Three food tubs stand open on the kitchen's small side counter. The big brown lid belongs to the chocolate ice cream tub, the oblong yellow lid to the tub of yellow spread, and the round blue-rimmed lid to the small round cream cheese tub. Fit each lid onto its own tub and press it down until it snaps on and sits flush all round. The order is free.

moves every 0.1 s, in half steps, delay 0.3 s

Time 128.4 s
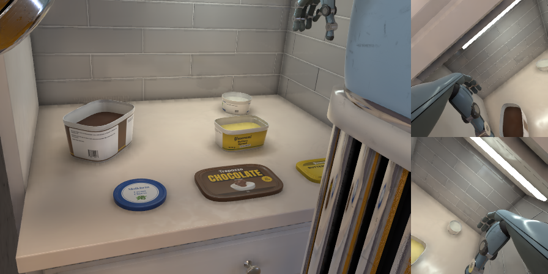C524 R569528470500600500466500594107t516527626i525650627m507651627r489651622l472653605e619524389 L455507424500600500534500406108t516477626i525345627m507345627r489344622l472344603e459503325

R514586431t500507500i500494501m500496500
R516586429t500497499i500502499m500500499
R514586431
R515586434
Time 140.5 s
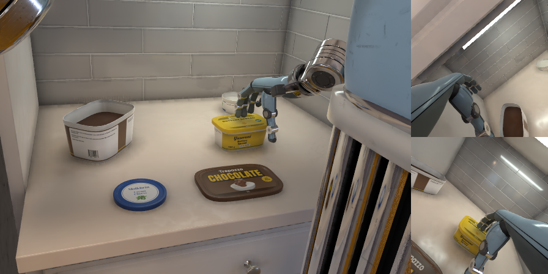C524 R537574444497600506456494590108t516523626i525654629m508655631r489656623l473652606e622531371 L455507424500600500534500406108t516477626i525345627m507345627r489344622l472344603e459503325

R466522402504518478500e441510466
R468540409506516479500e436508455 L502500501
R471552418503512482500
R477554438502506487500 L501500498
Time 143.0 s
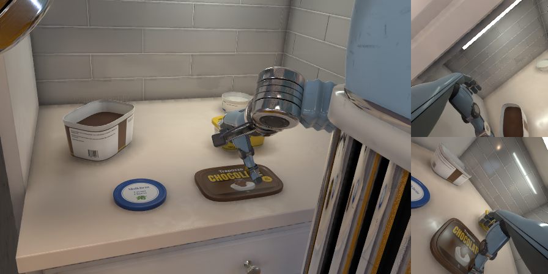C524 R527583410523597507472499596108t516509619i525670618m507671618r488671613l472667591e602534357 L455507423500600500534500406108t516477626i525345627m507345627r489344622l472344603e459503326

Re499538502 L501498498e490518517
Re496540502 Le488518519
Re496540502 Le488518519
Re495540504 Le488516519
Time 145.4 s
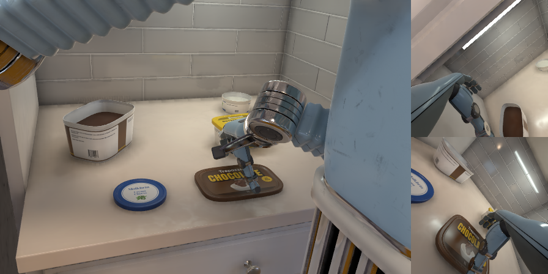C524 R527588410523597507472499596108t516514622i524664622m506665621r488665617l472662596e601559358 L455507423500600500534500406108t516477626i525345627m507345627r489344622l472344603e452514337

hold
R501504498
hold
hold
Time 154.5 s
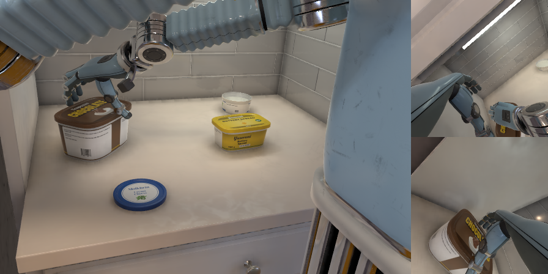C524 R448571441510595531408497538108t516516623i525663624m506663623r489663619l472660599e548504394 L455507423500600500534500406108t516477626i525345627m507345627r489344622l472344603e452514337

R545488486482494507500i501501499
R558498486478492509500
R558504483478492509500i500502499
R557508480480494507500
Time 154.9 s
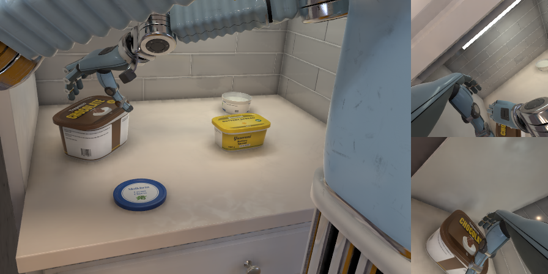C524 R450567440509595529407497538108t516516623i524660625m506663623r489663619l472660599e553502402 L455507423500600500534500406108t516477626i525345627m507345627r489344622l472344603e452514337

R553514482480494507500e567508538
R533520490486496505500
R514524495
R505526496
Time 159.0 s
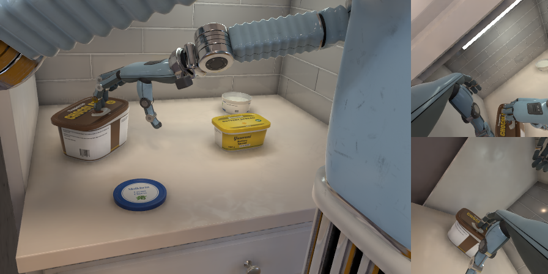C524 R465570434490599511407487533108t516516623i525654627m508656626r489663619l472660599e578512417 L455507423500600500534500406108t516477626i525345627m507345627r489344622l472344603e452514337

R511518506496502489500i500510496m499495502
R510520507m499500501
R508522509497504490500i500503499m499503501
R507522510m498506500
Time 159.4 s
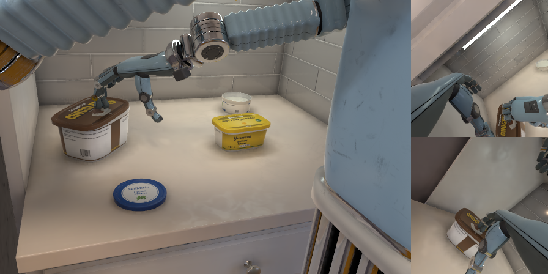C524 R465569434495599511405492532108t516516623i525656626m509644629r489663619l472660599e577507418 L455507423500600500534500406108t516477626i525345627m507345627r489344622l472344603e452514337

Rm498506501
R504520505m497509500 L499502502
Rm497509500
Rm497510499
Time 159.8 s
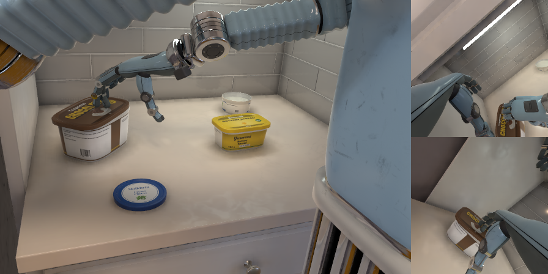C524 R466569435496599511406493533108t516516623i525662624m509648627r489663619l472660599e577507418 L455507423500600500534500406108t516477626i525345627m507345627r489344622l472344603e452514337

R502516504498502493500m498508499
Rm498506500 L499502502
R502510501m499504500 L499502502
R500502500
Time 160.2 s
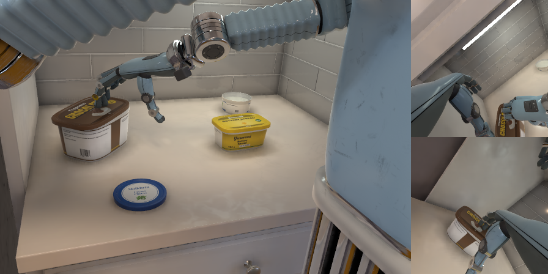C524 R466570435496599511406493533108t516516623i525662624m507657625r489663619l472660599e577507418 L455507423500600500534500406108t516477626i525345627m507345627r489344622l472344603e452514337

R497496500
R500498503m501499500
R502500504m501498500
R502500507m501497500
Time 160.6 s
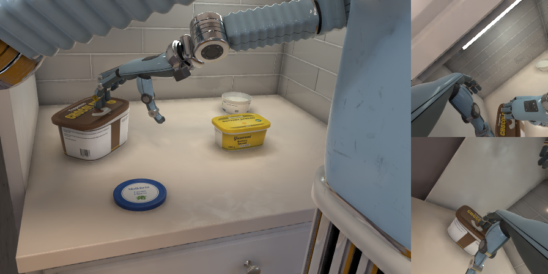C524 R466570435498599510406494533108t516516623i525662623m505665624r489663619l472660599e576507418 L455507423500600500534500406108t516477626i525345627m507345627r489344622l472344603e452514337

R502500507m501497500
R502500507 L500500500
hold
R503502502m500499500
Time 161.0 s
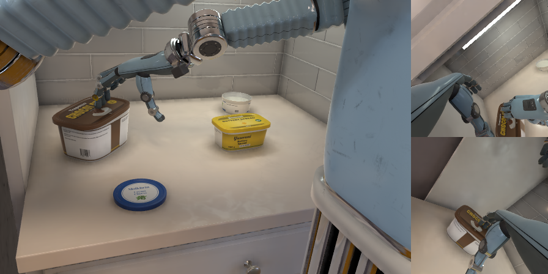C524 R466570436499600510406496534108t516516623i525662623m506664624r489663619l472660599e575506418 L455507423500600500534500406108t516477626i525345627m507345627r489344622l472344603e452514337

R502502501
hold
hold
R498496496
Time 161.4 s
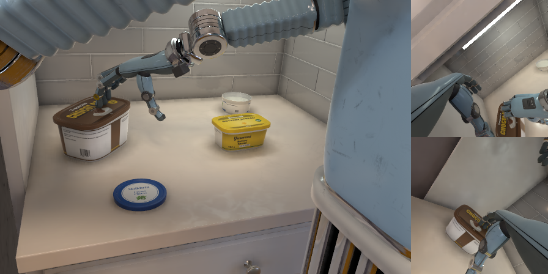C524 R467570437499600510406496534108t516516623i525662623m507662623r489663619l472660599e576505418 L455507423500600500534500406108t516477626i525345627m507345627r489344622l472344603e452514337

R494490491e494488501
R484492478
R477500468m500501500
R484508475
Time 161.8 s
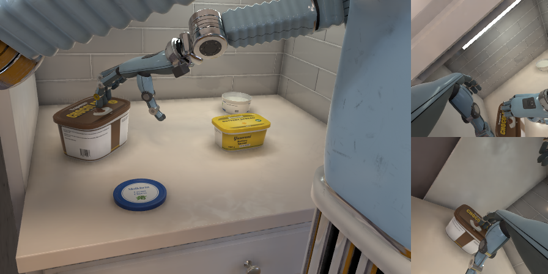C524 R467570437499600510406496534108t516516623i525662623m507662623r489663619l472660599e575505418 L455507423500600500534500406108t516477626i525345627m507345627r489344622l472344603e452514337

R496512492
R502512501
R504508505
R504508508
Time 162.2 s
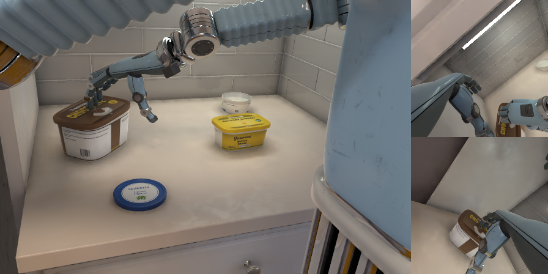C524 R463569432500600510406496534108t516516623i525662623m507662623r489663619l472660599e572505416 L455507423500600500534500406108t516477626i525345627m507345627r489344622l472344603e452514337

R504508511m500499501
R504508511i500499500
R504504511
Rm499499501
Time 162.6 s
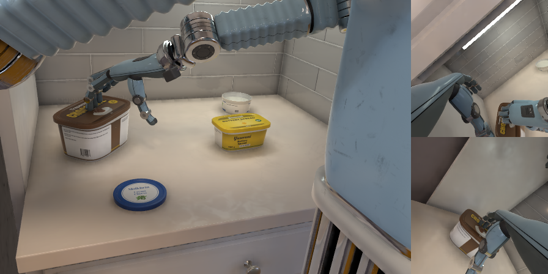C524 R463570432498599510406495533108t516516623i525663623m507663623r489663619l472660599e572506416 L455507423500600500534500406108t516477626i525345627m507345627r489344622l472344603e452514337

hold
Ri499499501m499498501
hold
R503506502m499498501
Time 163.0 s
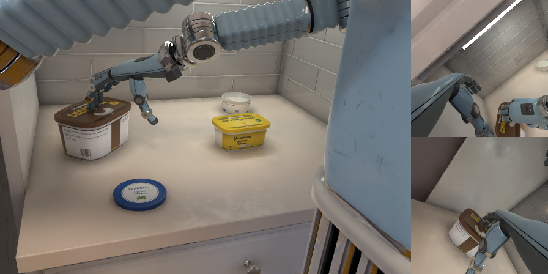C524 R463571434498600510406495533108t516516623i525662623m507663623r489663619l472660599e572506416 L455507423500600500534500406108t516477626i525345627m507345627r489344622l472344603e452514337

R505514504
R506526502
R509536502
R510544503
R510550503i500497502m500496502
R510550503i500496503m500495504
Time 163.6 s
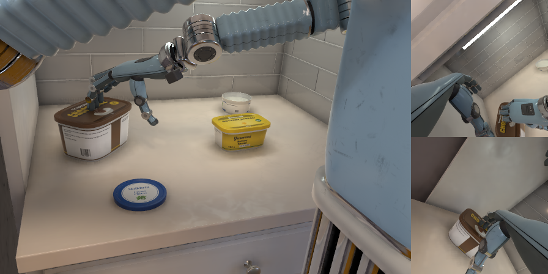C524 R463571434497599510406494533108t516516623i525663623m506663623r489663619l472660599e573507416 L455507423500600500534500406108t516477626i525345627m507345627r489344622l472344603e452514337

R508548503i501494504m500493505
R506546505 L494504505
Ri501492505m500491506
Ri501492505m500490506
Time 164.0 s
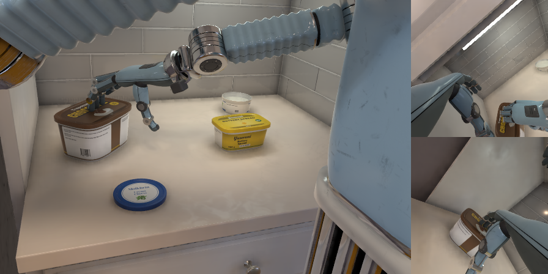C524 R464573433491599512406488532108t516516623i524666621m506666620r489663619l472660599e575512415 L456507423500600500534500406108t516477626i525345627m507345627r489344622l472344603e452514337

R505538504t500502502i501491505m500491506r500494503l500494506
R501508506t500509504i500487506m500487507r500490504
R498476506t500510503m500488506r500495503e474438515
R499454504t500503501i500489504m500488504r500495501
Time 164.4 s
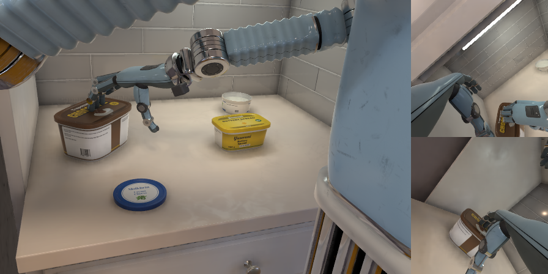C524 R464573434490599512406486532108t516516623i524665622m506666621r489663619l472660599e576513415 L456507423500600500534500406108t516477626i525345627m507345627r489344622l472344603e452514337

R506446495496502489500i500496502m500495502
R520458457495508494500i500499500m500498500 L504496498
R533480420495514496500t500499500 L501498498
R536496402493518500500i500499500e518528499
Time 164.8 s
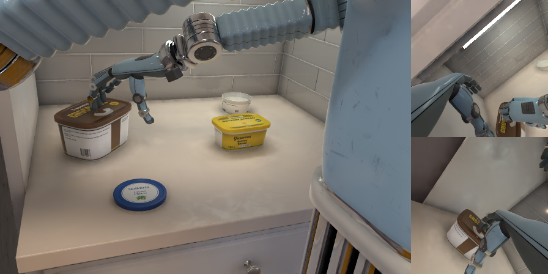C524 R463568434497599510406494533108t516524626i525653627m506654627r489655622l472653605e573505417 L454507423500600500534500406108t516477626i525345627m507345627r489344622l472344603e452514337

R537508400490522500500t500501500e506532489
R538522403491522498500t500502499
R534534408493520500500t500501501i500498501m500499501
R528556419494516501500t500502500i501500500m500500501
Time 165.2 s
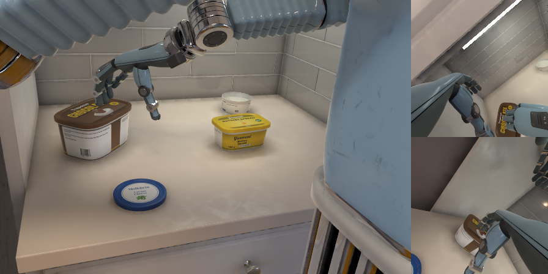C524 R468563423499600507409496540108t516524627i525652627m506652627r489652622l472653606e577506419 L455507423500600500534500406108t516477626i525345627m507345627r489344622l472344603e452514337

R524574435497510500500i500501500
R518572453497504500500e501546468
R511558468497502500500e501530476
R506532485m500500499 L502500501
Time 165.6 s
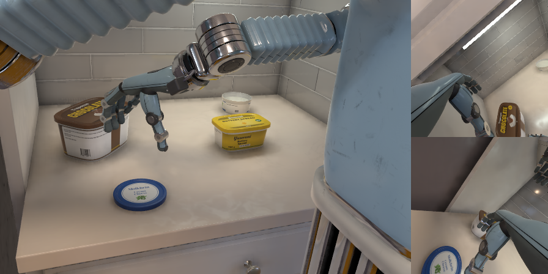C524 R476570401500600501417499556108t517525627i525651628m506651628r489652622l472653606e577518413 L455507423500600500534500406108t516477626i525345627m507345627r489344622l472344603e452514337

R503510492i500499500
R501500498
hold
hold
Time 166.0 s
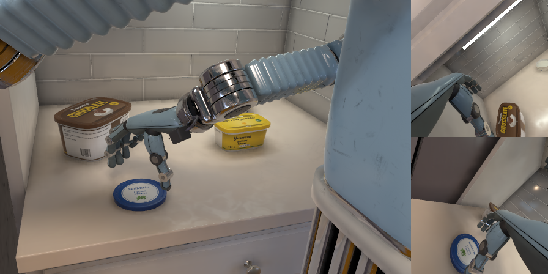C524 R479583393500600500418500558108t517527626i525652628m506652628r489652622l472653606e577525407 L455507423500600500534500406108t516477626i525345627m507345627r489344622l472344603e452514337

L501498498
R502498501e498506506 Le498504506
Re497512508 Le494508511
R500498500e496516509 Le495508514
Re496518509 Le494508515
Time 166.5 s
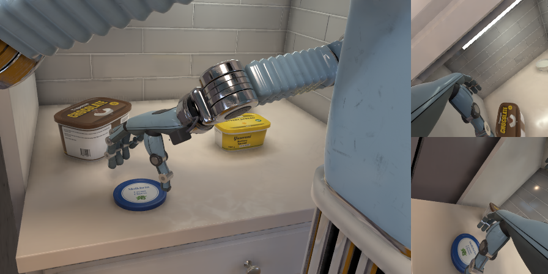C524 R479583393500600500418500558108t517527626i525651628m506652627r489652622l472653606e577525407 L455507423500600500534500406108t516477626i525345627m507345627r489344622l472344603e452514337

Re496522512 Le492510517
Re495524514 Le493512520
Re493524512 Le492512521
Re493526512 Le493510520
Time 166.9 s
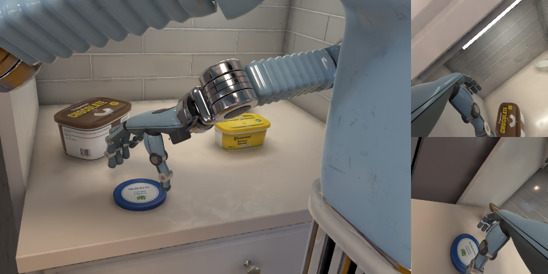C524 R479583393500600500418500558108t517527626i525651628m506652627r489652622l472653606e577528409 L455507423500600500534500406108t516477626i525345627m507345627r489344622l472344603e451516339

Re492524511 Le493510520
Re492524511 Le494510518
Re493522510 Le495510516
Re494518508 Le496508515
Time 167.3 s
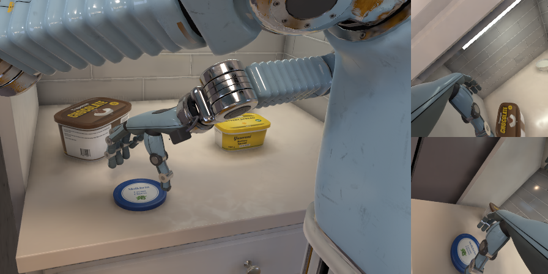C524 R479583393500600500418500558108t517527626i525651628m506652627r489652622l472653606e576534412 L455507423500600500534500406108t516477626i525345627m507345627r489344622l472344603e449519343

Re494514505 Le497506510
R501502498e495512504 Le497506508
Re496508502 L500502500
hold
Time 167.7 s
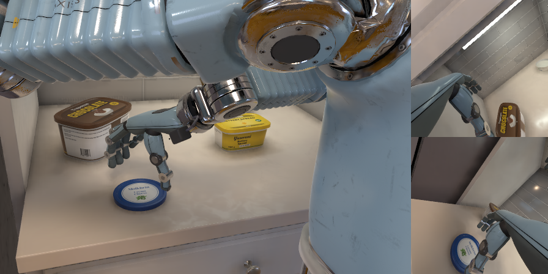C524 R479583393500600500418500558108t517527626i525651628m506652627r489652622l472653606e574539414 L455507423500600500534500406108t516477626i525345627m507345627r489344622l472344603e448521347

hold
R500518500 L503500500
R500536500
R500540500500502500500
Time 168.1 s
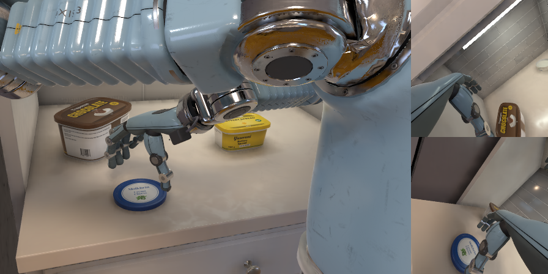C524 R479583393500600500418500558108t517527626i525651628m506652627r489652622l472653606e573540415 L455507423500600500534500406108t516477626i525345627m507345627r489344622l472344603e448521348

R500532500
R500522500
R501514498
R502508501
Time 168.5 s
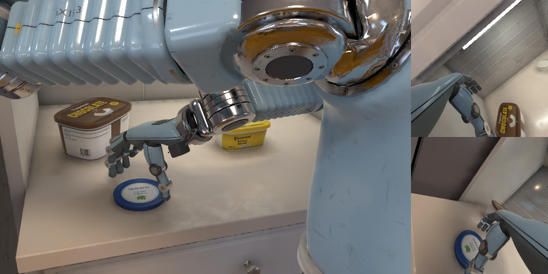C524 R479588393500600500418500558108t517527626i525651628m506652627r489652622l472653606e574543413 L455507423500600500534500406108t516477626i525345627m507345627r489344622l472344603e448521348

R502504501
hold
hold
Rt499505502i500488500m500487501r500488500l500490501
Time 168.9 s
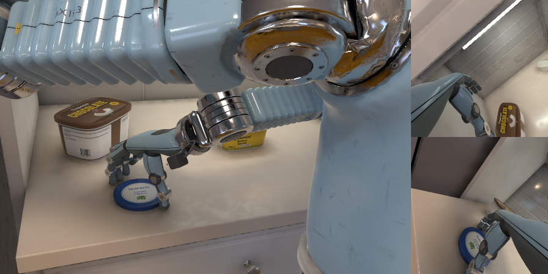C524 R479592393500600500419500558108t517527626i525651628m506651627r489652622l472653606e575545412 L455507423500600500534500406108t516477626i525345627m507345627r489344622l472344603e448521348

Rt499509502l500488501
Rt500510500i500489499m500488500r500489500
Rt500506500i500501500m500495500
Rt500503501i500500501m500500501r500496500l500498499
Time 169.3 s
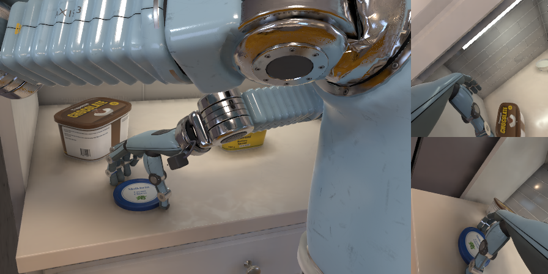C524 R479592393499600500419500558100t516528627i525644628m507645627r489645622l473646608e575545412 L455507423500600500534500406108t516477626i525345627m507345627r489344622l472344603e448521348

R500504500t500502500
hold
Ri500499500m500499500
hold
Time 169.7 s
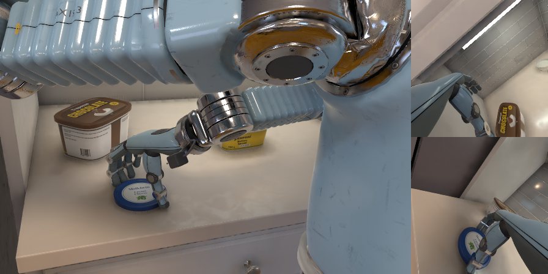C524 R479592393500600500419500558096t516530628i525642628m507642627r489637622l473639606e575545412 L455507423500600500534500406108t516477626i525345627m507345627r489344622l472344603e448521348

hold
R500510500
R500514500
R502516501
hold
R502510501
R502504501
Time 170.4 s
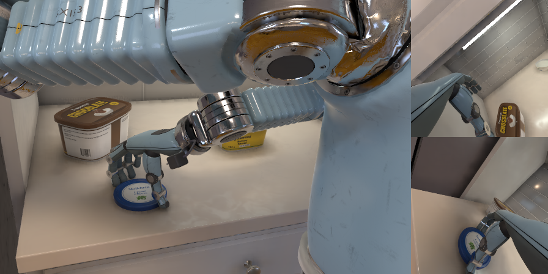C524 R479592393500600500419500558096t516529627i525642627m506642627r489637622l473639606e575545412 L455507423500600500534500406108t516477626i525345627m507345627r489344622l472344603e448521348

R500500500
R500494500e496490505
R500480500
R501466508500500500500
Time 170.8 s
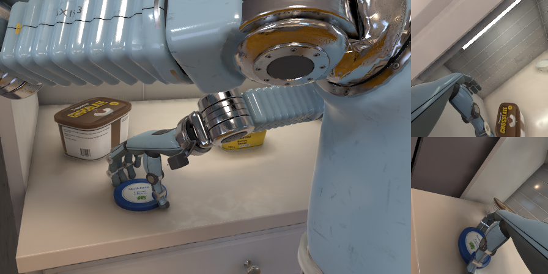C524 R479592393500600500419500558097t516529627i525643627m506642627r489637622l473639606e575545412 L455507423500600500534500406108t516477626i525345627m507345627r489344622l472344603e448521348

R509458542500504500500
R517458580500510500500
R522458601500512500500e538464539
R520458603500510500500e537462538
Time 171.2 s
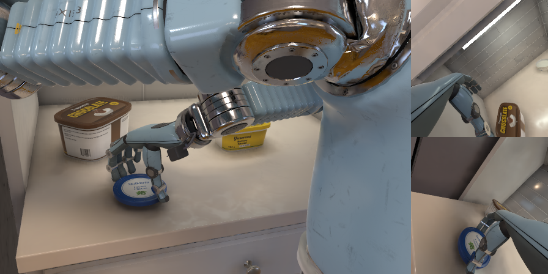C524 R479588394500600500419500558096t516530628i525643627m507642627r489637622l473639606e574543414 L455507423500600500534500406108t516477626i525345627m507345627r489344622l472344603e448521348

R522460601500510500500e538466533
R526464602500512500500e537470528
R529470604500514500500e538472523
R533476602502516501500e536476519
